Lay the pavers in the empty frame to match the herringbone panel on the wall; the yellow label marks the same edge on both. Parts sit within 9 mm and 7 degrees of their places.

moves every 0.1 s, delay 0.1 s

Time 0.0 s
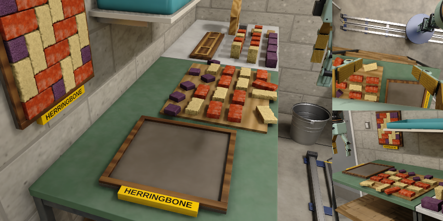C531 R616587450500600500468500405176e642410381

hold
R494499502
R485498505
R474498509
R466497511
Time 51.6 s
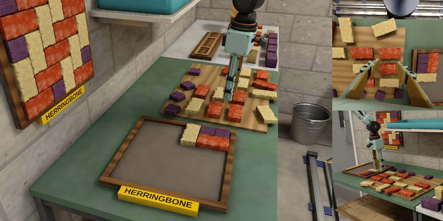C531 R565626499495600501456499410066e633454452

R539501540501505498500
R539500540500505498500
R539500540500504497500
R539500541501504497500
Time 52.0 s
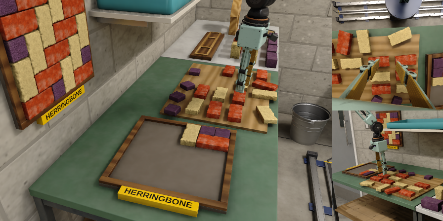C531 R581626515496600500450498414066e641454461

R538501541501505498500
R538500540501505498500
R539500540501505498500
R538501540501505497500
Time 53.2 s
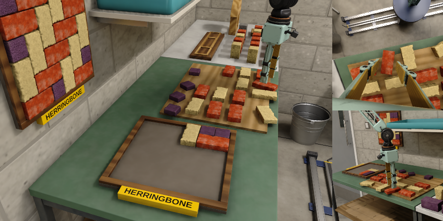C531 R618636553500600499437499422066e657461487

hold
hold
R499506500500499500500
R499512500
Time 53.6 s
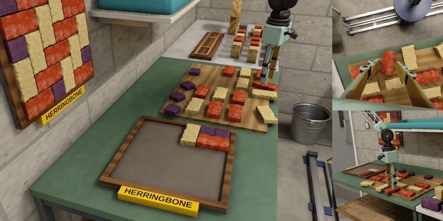C531 R618636553500600500437500422066e657462488

R499516500500499500500
R500512499
R500507500
hold
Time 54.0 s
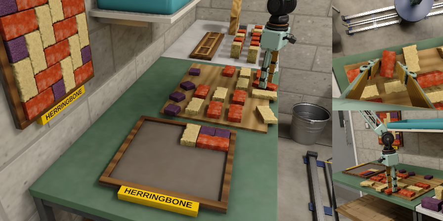C531 R618642553500600500438500422066e655464490

R500500500
R500500500500500500474
hold
hold
hold
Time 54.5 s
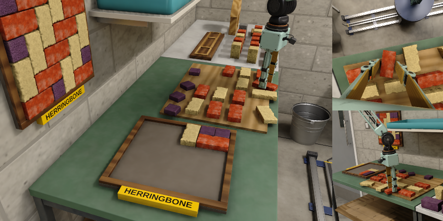C531 R618642553500600500438500422056e655465491

hold
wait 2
R500499500
R500497500
R500489500
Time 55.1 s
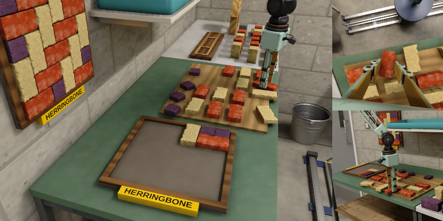C531 R618642553500600500438500422051e655465491

R499480498
R495470492
R490466483500499500500
R482471469500497500500
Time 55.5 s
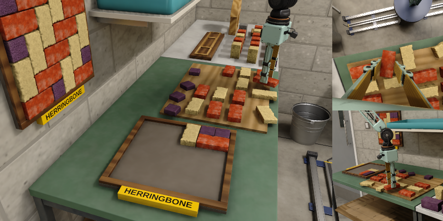C531 R616633551500600500438500422051e657461486

R476481458500497500500
R473491453499497500500
R473496451498496500500
R472500451498496501500
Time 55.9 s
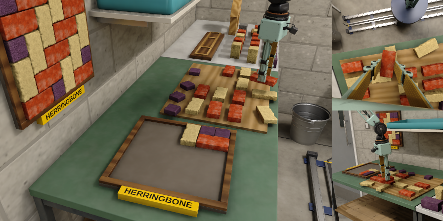C531 R607626534501600502441502419051e655453472

R471500451498497501500
R471500451498497501500
R472500451498496500500
R472500450498496501500
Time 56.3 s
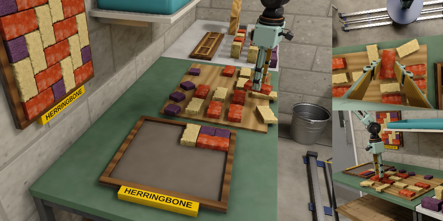C531 R595626514501600502445502416051e649451462

R471500450498497501500
R471500451498497501500
R472500451498496501500
R472500451498496501500
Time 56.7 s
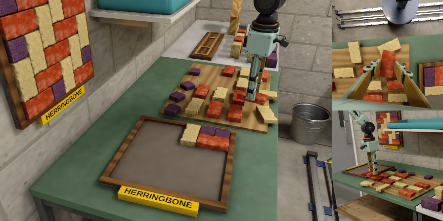C531 R584626494501600502450502414051e643449451

R472499451498497501500
R471500451498497501500
R472500451498496501500
R471500451498496501500
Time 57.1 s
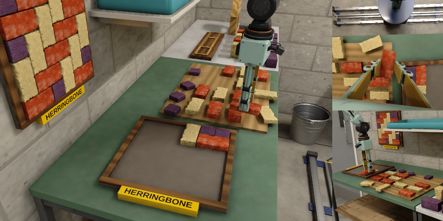C531 R573626474501600502454502411051e637449440

R471500451498497501500
R471500451498497501500
R471500451498496501500
R471500450498496501500
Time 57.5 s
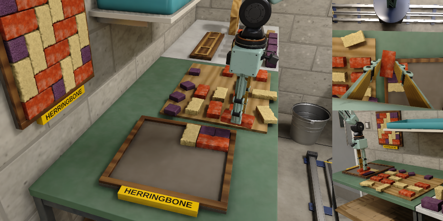C531 R561626454501600502458502409051e631449430

R471500451498497501500
R471500451498497501500
R472500451497496501500
R471500451498496501500
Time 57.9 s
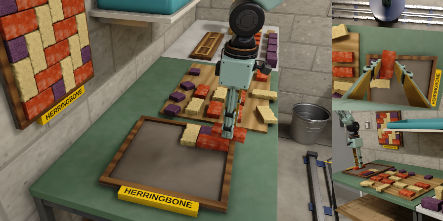C531 R550626434501600502463502407051e625451419

R471500451498496501500
R471500450498497501500
R471500450498497501500
R471502450498497501500
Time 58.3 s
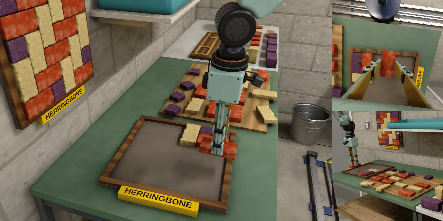C531 R538626413501600501467502406051e618454409

R471506452498496501500
R475511459
R481516468498498501500
R488517480
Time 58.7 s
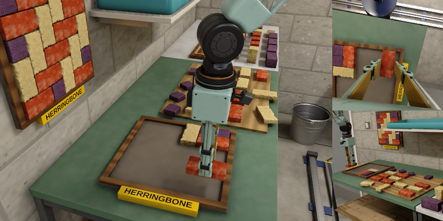C531 R528629395501600501471502404051e610460399

R493515489
R497509496499499501500
R498504499
hold
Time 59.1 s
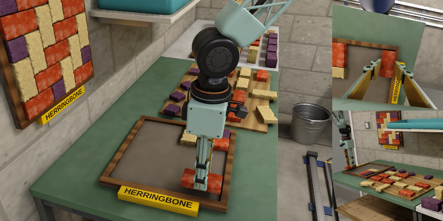C531 R525635391500600500473500404051e606464396

R500501501
hold
hold
R499501500
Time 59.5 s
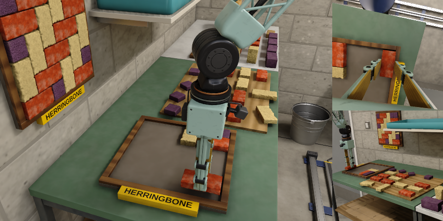C531 R525635391500600500473500404051e605464396

R499505500
R499511501
R500515500500500501500
R501513498
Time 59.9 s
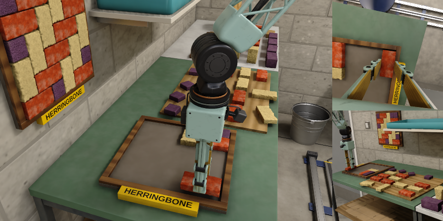C531 R525638391501600500473500404051e604465396

R502508496
R502504497
R501502499
hold
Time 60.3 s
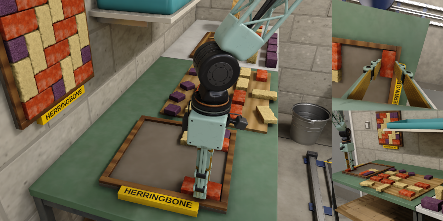C531 R525642390499600500473500404051e602467395

R500500500
hold
hold
R500500500500500500510
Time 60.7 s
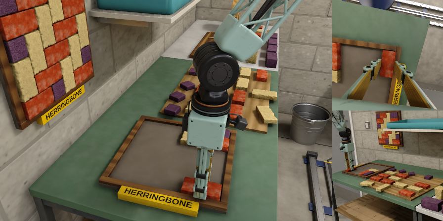C531 R525642390500600500473500404051e602467395

R500500500500500500509
hold
hold
R500499500
R500490500
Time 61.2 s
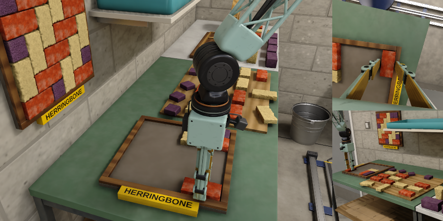C531 R525642390500600500473500404060e602467395

R500479503500501500506
R501469513500502501500
R501467525500503501500
R501473540500505501500
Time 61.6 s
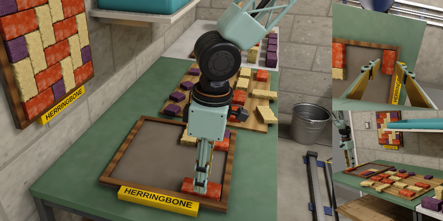C531 R525634392499600500471500404063e606463396

R500482551501506502500
R501493558502507502500
R501497559502507503500
R501501559502507503500
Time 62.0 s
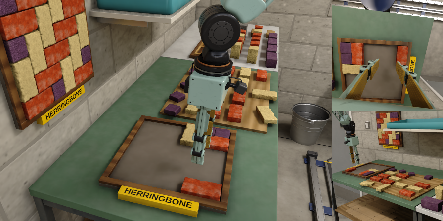C531 R526626411496600501464499407067e613458407

R501501560503507503500
R501500560503508503500
R500500560504508503500
R501500560504507503500
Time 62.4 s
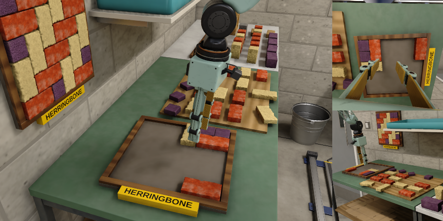C531 R526626435492600502455498411067e615458419

R501501559504507503500
R501501560504508503500
R500501560504508503500
R500500559504507503500
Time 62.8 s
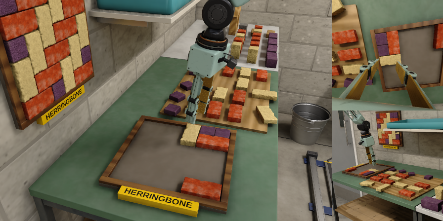C531 R527626460488599506446499416067e616459430

R501500559504507503500
R501500560504507503500
R500501561504508502500
R501501560504508502500
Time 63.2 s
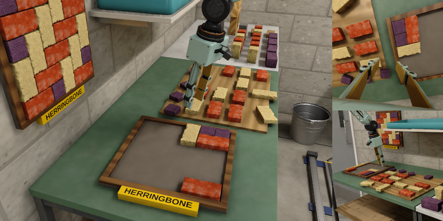C531 R527626484485598510438498422067e617461442

R500501559504508503500
R501500560505507503500
R500500560505507503500
R500501560505507502500
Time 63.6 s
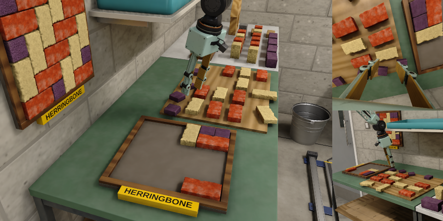C531 R527626509483598514430499429067e618465453

R501500560505508502500
R501503559505508502500
R501507558504507503500
R500513550504506503500
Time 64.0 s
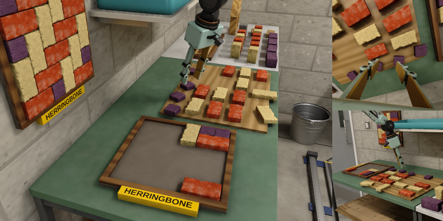C531 R528626533483597520423499436067e617470464

R500519539504505502500
R499519523
R499517512503502501500
R499510505
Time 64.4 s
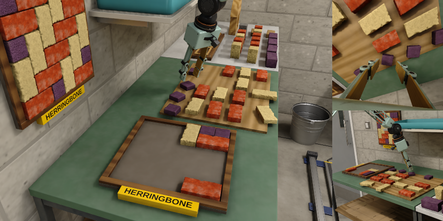C531 R528633549482596523419499442067e615477474

R500506501
R500502500
hold
hold
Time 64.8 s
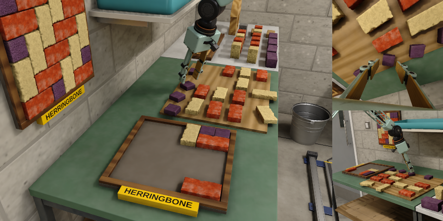C531 R528636551482595525418499442067e614478474

hold
R498506500
R497512500
R497515500500499499500
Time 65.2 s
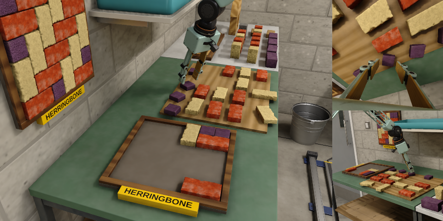C531 R528637550482595525418500442067e614479475

R499511500
R500506500
hold
hold
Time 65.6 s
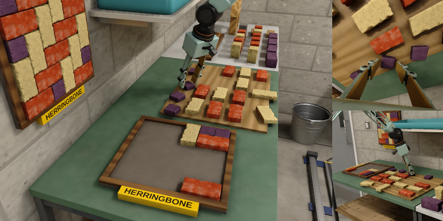C531 R527641551482595525419500442067e611482476

R500500500500500500474
hold
hold
hold
hold
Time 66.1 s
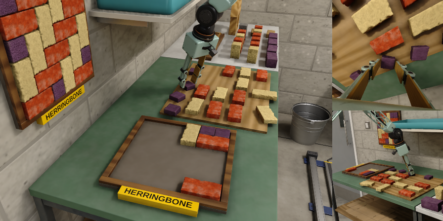C531 R527641550482595525419500442054e611482476

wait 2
R500499500
R500497500
R500489500
R500481499500501500500
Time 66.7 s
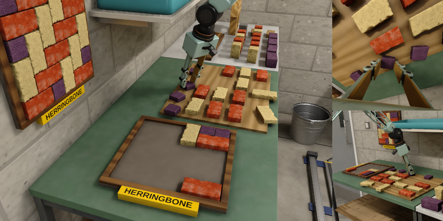C531 R527641550482595525419500442051e612481476

R500472490500502500500
R501468480500504500500
R502472464501506500500
R502482453500508499500
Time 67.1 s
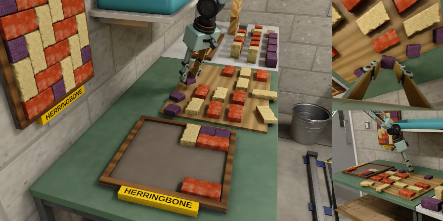C531 R527631547482595526417500444051e615475471

R502493446500509499500
R503497444499509499500
R503500444499509499500
R503500444498510499500
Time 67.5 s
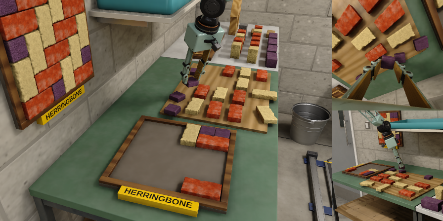C531 R528626526485595529411500454051e616467457

R502501444498510499500
R503501444498509499500
R503501444499509499500
R502500444499510499500
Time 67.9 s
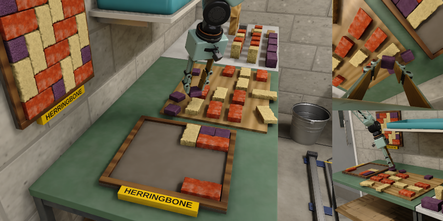C531 R530626503489595530406500467051e615463443

R503500444498510499500
R503500444498509499500
R503501444498509499500
R502501443498509500500
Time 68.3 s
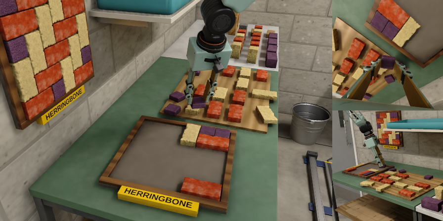C531 R531626481494595532402500480051e614460430

R502501444498510500500
R503501443498510499500
R503500443498510499500
R502500444499509499500
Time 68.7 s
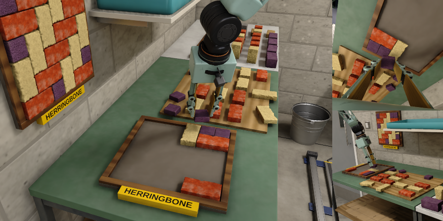C531 R532626458498595532400499494051e613459418

R502500444499509500500
R502501444498509499500
R503501444498510499500
R502501444498510499500
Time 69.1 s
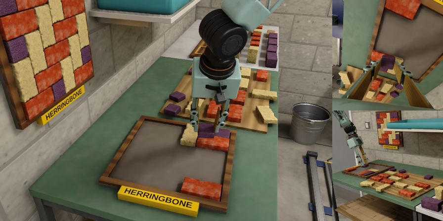C531 R533626435502595533400499507051e611459405

R503503443498510500500
R503505445498509500500
R502511452498508500500
R501515462498506499500
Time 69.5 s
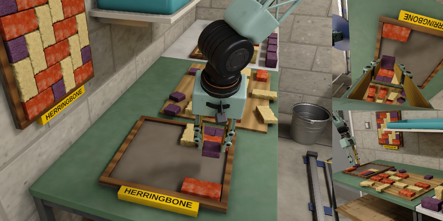C531 R535627412506595532402499521051e610461393

R500517476498504499500
R500514487498503500500
R500510495
R501505498
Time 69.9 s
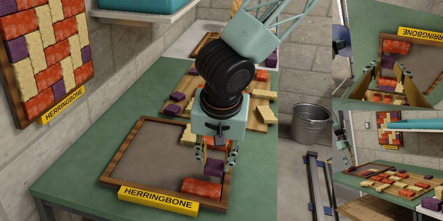C531 R535633401509595531404500527051e605465387

hold
hold
hold
R499503500
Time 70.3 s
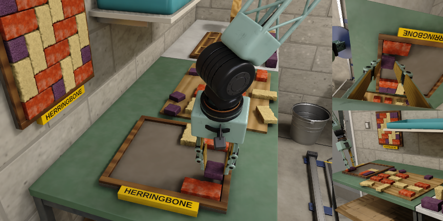C531 R535634401508595530404500528051e605465387

R499506501
R499512501
R500515500
R501514498
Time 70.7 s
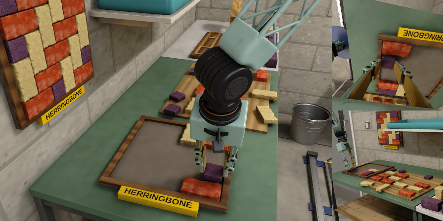C531 R535637401509595530404500528051e603466387

R502509497
R501504497
R500503499500499500500
hold
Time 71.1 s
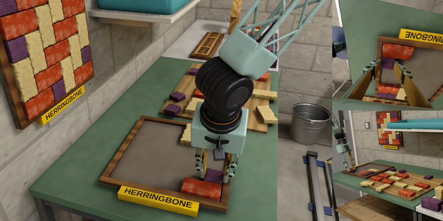C531 R535641400508595530404500527051e601468386

hold
R500500500
hold
hold
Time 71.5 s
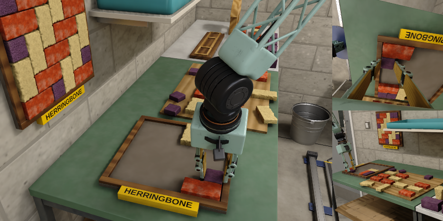C531 R535641400509595530404500527051e601468386

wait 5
R500500500500500500510
R500500500500500500509
hold
hold
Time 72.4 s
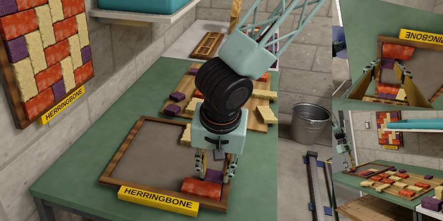C531 R535641400509595530404500527055e601469386

hold
R500494500
R500484501500500500506
R500474509
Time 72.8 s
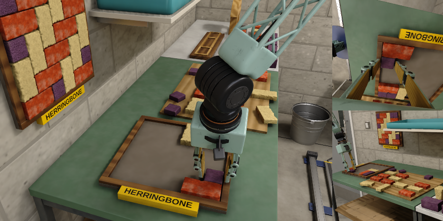C531 R535640400509595530404500527060e601468386

R500469521499501500500
R500472536497501501500
R499479548496502501500
R499489556496502501500
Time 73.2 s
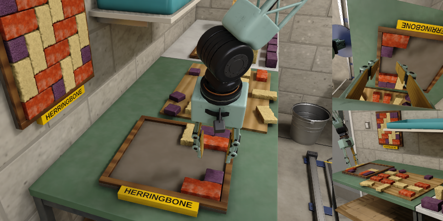C531 R535628410507596527404500527066e608462392

R498497558497501501500
R499499559497501502500
R499500558497501502500
R499500559498501502500
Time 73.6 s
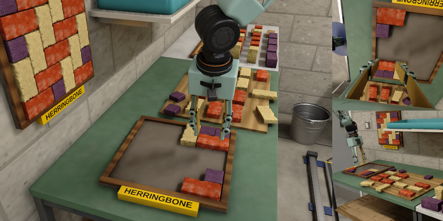C531 R534626434506598521404500530066e611459408

R499500558498501502500
R499500559498502502500
R499500559498502502500
R498501559498501502500
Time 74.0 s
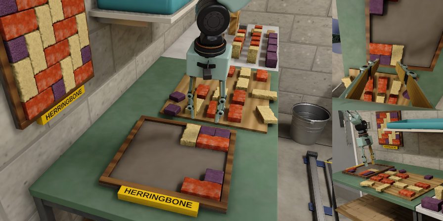C531 R534626458505599515405499532066e612460423

R499501559498501502500
R499500559498501503500
R499500558497501503500
R498502558498501502500
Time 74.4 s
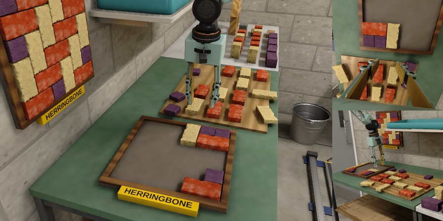C531 R533626482502600510406499533066e613463439

R498506558498501502500
R499512550498501502500
R500518541499501502500
R499522527500501502500
